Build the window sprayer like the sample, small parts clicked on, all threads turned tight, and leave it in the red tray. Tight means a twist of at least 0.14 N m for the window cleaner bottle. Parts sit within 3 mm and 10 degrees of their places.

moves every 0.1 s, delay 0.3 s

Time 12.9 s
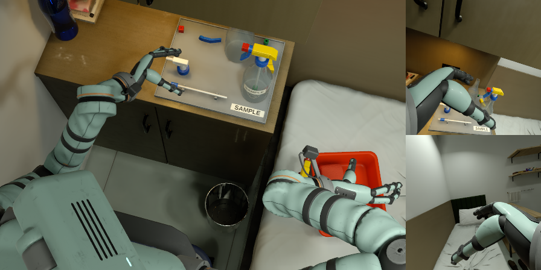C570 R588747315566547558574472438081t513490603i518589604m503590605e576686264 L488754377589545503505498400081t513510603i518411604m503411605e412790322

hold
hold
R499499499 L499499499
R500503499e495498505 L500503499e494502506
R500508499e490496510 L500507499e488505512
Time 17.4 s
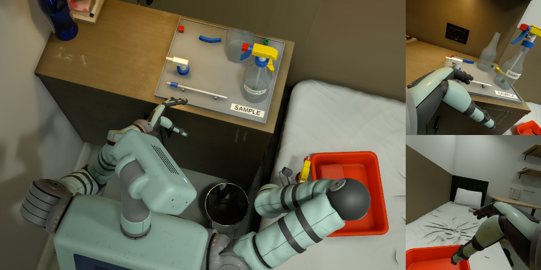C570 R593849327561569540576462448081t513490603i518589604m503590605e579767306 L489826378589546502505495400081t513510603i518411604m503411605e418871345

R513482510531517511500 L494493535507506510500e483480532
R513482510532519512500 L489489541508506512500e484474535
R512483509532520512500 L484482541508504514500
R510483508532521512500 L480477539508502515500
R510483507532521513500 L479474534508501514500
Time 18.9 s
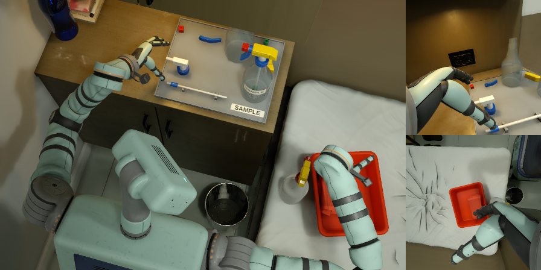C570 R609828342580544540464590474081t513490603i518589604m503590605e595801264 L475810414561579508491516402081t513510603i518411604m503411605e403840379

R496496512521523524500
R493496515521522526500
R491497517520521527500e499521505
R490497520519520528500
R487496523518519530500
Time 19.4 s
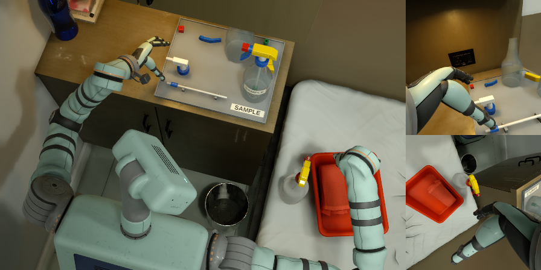C570 R607827348571565528430562534081t513490603i518589604m503590605e595808263 L475810414561579508491516402081t513510603i518411604m503411605e403840379

R484495527517517531500e498525515
R481494531516515533500e497528520 L499498499
R477492535514513534500
R474490538512511533500
R472487540510508532500
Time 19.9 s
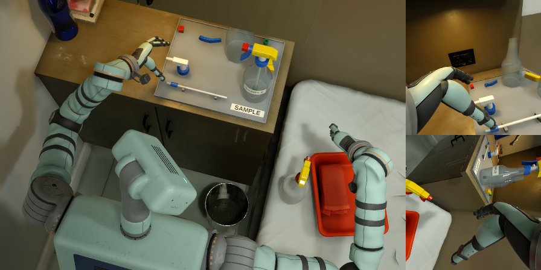C570 R600826362537587534432500574081t513490603i518589604m503590605e594819267 L475810414561579508491516402081t513510603i518411604m503411605e403840379

R472485541508505531500
R472484540505503528500e495512538
R473484536503501523500
R479487527502499516500
R486490517501499511500
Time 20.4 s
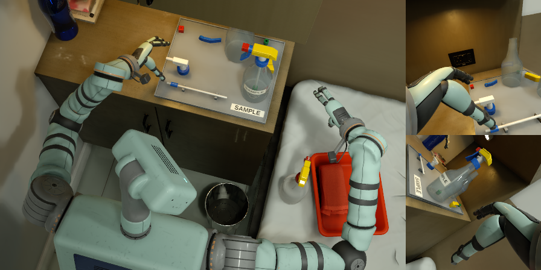C570 R584820385487588547462452579081t513490603i518589604m503590605e593827281 L475810414561579508491516402081t513510603i518411604m503411605e403840379

R492494507
R497497501501500501500
hold
R499499499
hold
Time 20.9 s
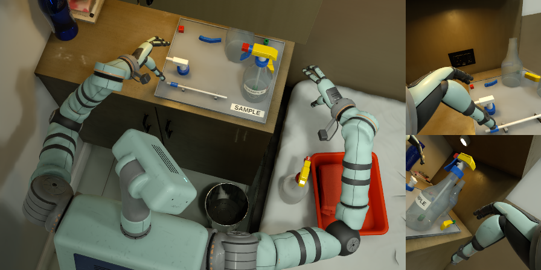C570 R576815396467581548474443578081t513490603i518589604m503590605e591829294 L475810414561579508491516402081t513510603i518411604m503411605e403840379

hold
R498497498 L498498498
L498497498
hold
R499498499
hold
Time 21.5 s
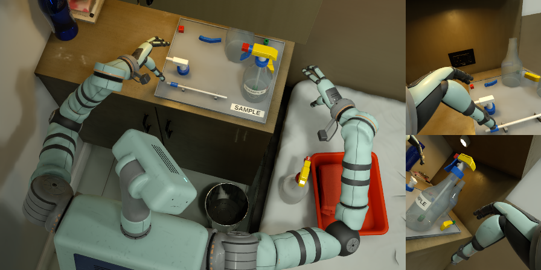C570 R575815395467581548474443578081t513490603i518589604m503590605e591829294 L475810414561579508491516402081t513510603i518411604m503411605e403840379

hold
Rm500499500
Ri498500500m500487500
Ri497500500m500460488
Ri496500500m501454471
Ri497500500m502465461
Rm502484469
Ri499500500
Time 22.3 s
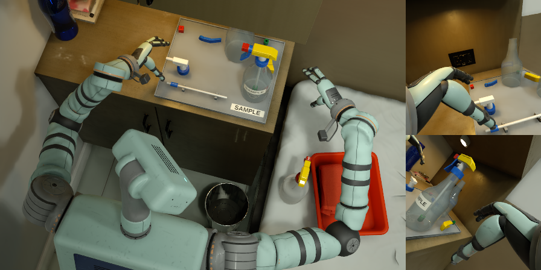C570 R575815395467581548474443578079t513490603i516589604m503572604e591829294 L475810414561579508491516402081t513510603i518411604m503411605e403840379

hold
hold
R498498507499501500500i500499500
R497498516498502501500t500514503i500486503m500500498
R494500526496502502500t500502501i500499501m500500499
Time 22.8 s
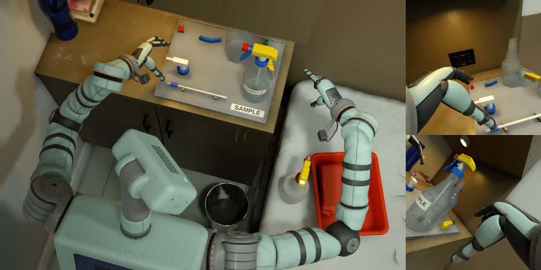C570 R575815395467581548474443578061t513490603i513589604m505536563e591829294 L475810414561579508491516402081t513510603i518411604m503411605e403840379

R492502535493503504500t500502500i499500500
R488506540488504506500t500497499i500504499m500500501
R483510542483503508500
R480514539479502510500
R479516534476501511500
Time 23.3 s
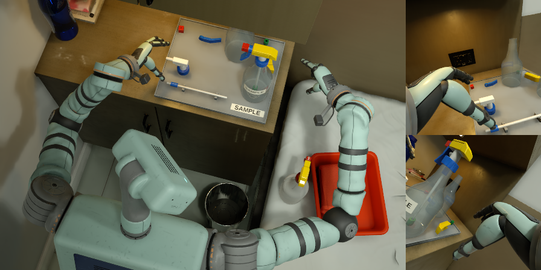C570 R573816407465583543479448583054t513494605i513585605m505536562e589826305 L475810414561579508491516402081t513510603i518411604m503411605e403840379

R481516527477500510500
R483515520479500509500
R487511512484500506500
R491506507489500504500
R495502503
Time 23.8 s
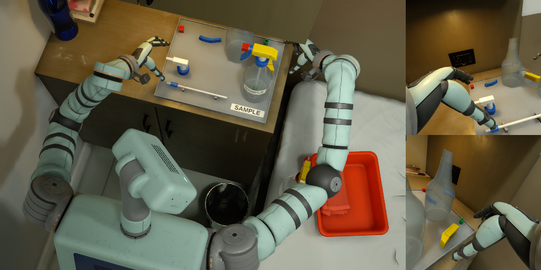C570 R564825426449586510487482598054t513494604i513584606m505536563e578815331 L475810414561579508491516402081t513510603i518411604m503411605e403839379

R498499499499500500500
R499498498
hold
R498499498t500503500i500499500
R495503497t500505501i500498500m500500499
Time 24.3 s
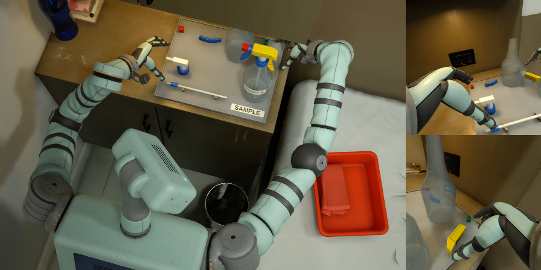C570 R560829430443582494488499599054t513493604i513584606m505536563e570810340 L475810414561579508491516402081t513510603i518411604m503411605e403839379

R492509497t500502500i500500499m500501500
R489514497t500503501i500501500
R486516496t500507501i500498500m500500498
R489513497t500501500i500505499m500499500
R493508498t500503500i500501500m500500499
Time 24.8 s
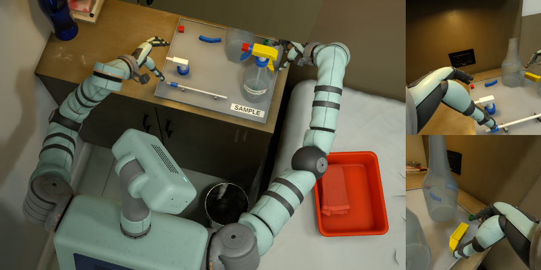C570 R557832430444582494488499599049t513497605i513579607m505537562e570812339 L475810414561579508491516402081t513510603i518411604m503411605e403839379

R495503498t500495499i500503499m500500501
hold
Ri500503499
hold
Rt500503500i500503499
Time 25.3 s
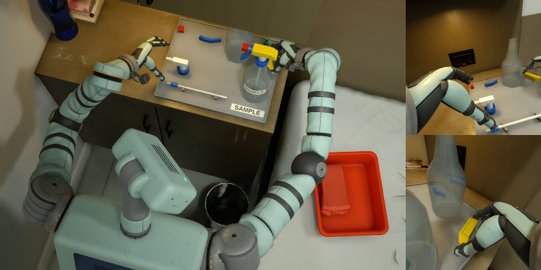C570 R553838429443582494488499599048t513499605i513581606m505537562e571818337 L475810414561579508491516402081t513510603i518411604m503411605e403839379

Rt500505500i500500499
R499499498t500505500i500500499
Rt500505500i500501499
Rt500505500i500506499
R499498499t500502500i500505499
Rt500505500i500499500m500500499
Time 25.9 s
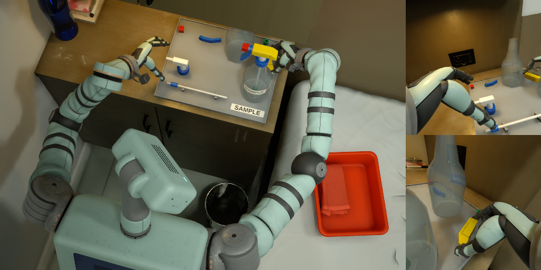C570 R553838429443582494488499599044t513501605i513578607m505537562e571818337 L475810414561579508491516402081t513510603i518411604m503411605e403839379

Rt500510500i500492501m500500497
Rt500510500i500491501
Rt500510500i500492501m500500497
R499497498m500500497
R499493498t501510500i500492501
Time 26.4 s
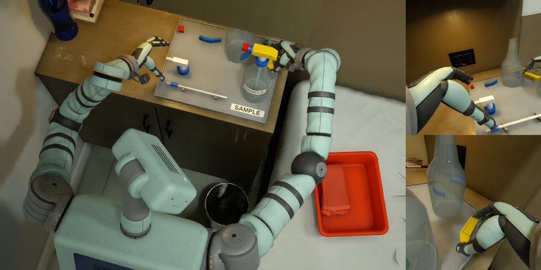C570 R553838429443582494488499599040t513506605i513579607m505537560e571818337 L475810414561579508491516402081t513510603i518411604m503411605e403839379

R500488498m500500497
R503482495501500499500
R507477489503501497500
R512473479507502495500m500500498
R518472469511502492500
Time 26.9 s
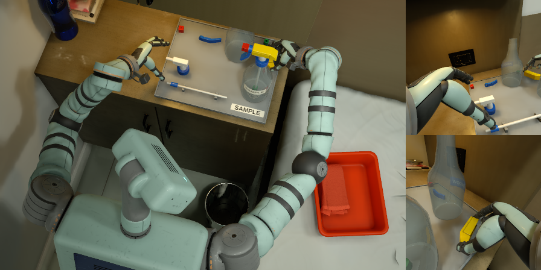C570 R554835429444582494488499599039t513506605i513579607m505537556e571817337 L475810414561579508491516402081t513510603i518411604m503411605e403839379

R518471460514503490500
R514471454515504490500m500501499
R504471451515504491500
R493472451514505492500
R481475454512506494500e514493453
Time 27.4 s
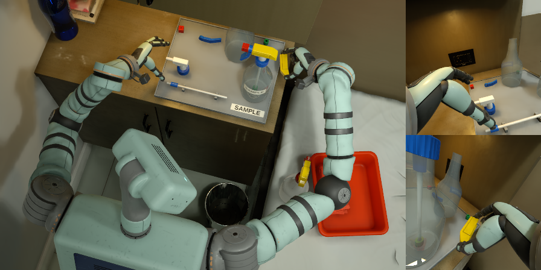C570 R562821414456589514492481598039t513506605i513579607m506537554e584816321 L475810414561579507491516402081t513510603i518411604m503411605e403839379

R469479458511507497500e508493464
R459485466508508500500e505492477
R452491476505508503500e501493497
R448497488502509506500e497498520
R447503498499510508500e492505540
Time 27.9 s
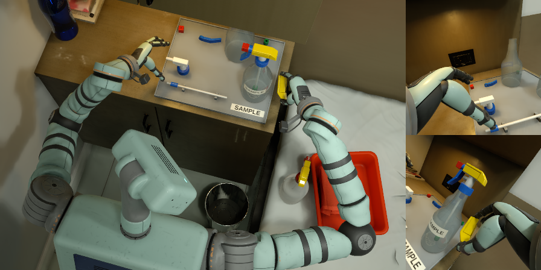C570 R554809390471587540500458591039t513506605i513579607m505538553e595812293 L475810413561579507491516402081t513510603i518411604m503411605e403839379

R449509509496511510500e484512556
R452513518494511511500e476516562
R457518526492511512500
R463521532491511512500
R471525537490510511500
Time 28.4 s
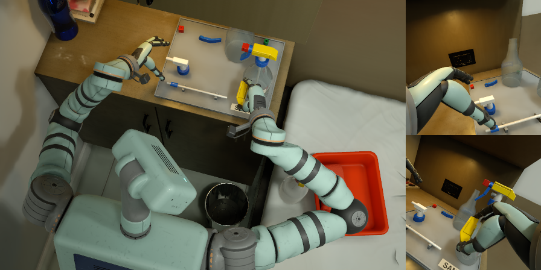C570 R526811389468583545524461589039t513506605i513579607m505538553e592812306 L475810414561579508491516402081t513510603i518411604m503411605e403839379

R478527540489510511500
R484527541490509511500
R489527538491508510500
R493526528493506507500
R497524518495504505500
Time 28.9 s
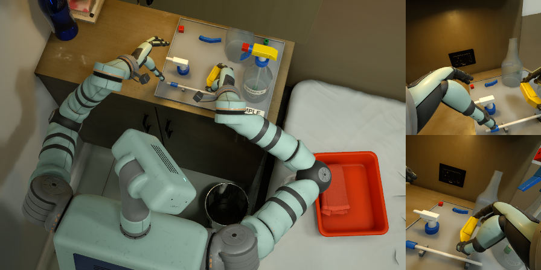C570 R509824409458583536547485587039t513506605i513579607m505538553e574821333 L475810414561579508491516402081t513510603i518411604m503411605e403839379

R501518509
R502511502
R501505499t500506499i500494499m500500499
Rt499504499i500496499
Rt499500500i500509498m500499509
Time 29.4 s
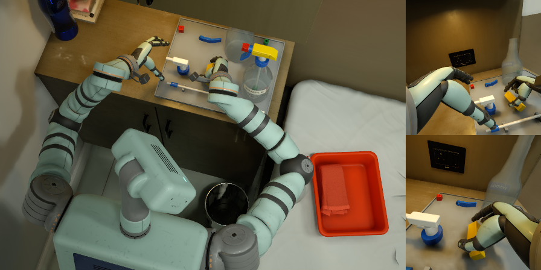C570 R506837421453583531554499584029t514513605i513572607m505538553e565827339 L475810414561579508491516402081t513510603i518411604m503411605e403839379

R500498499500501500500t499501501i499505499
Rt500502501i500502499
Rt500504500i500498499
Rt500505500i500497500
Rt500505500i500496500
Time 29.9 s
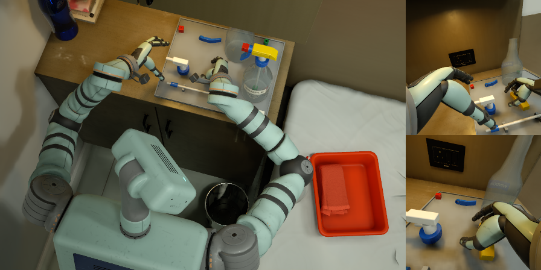C570 R506838421453582532555499584026t513517605i513574606m506536561e565828338 L475810414561579508491516402081t513510603i518411604m503411605e403839379

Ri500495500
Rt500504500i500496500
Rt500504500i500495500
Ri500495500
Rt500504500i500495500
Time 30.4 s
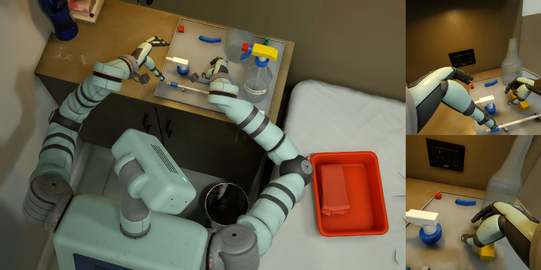C570 R506838421453582532555499583016t513523605i513568605m505537562e565828338 L475810414561579508491516402081t513510603i518411604m503411605e403839379

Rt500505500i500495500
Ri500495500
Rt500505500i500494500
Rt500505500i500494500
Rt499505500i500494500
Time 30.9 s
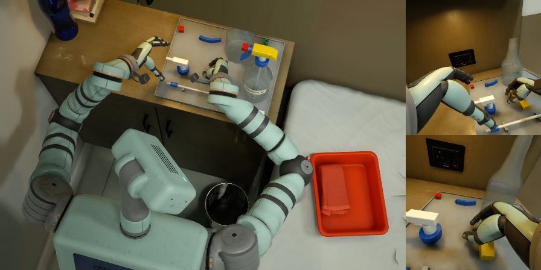C570 R506838421453582532555499583007t513529605i513561606m505537562e565828338 L475810414561579508491516402081t513510603i518411604m503411605e403839379

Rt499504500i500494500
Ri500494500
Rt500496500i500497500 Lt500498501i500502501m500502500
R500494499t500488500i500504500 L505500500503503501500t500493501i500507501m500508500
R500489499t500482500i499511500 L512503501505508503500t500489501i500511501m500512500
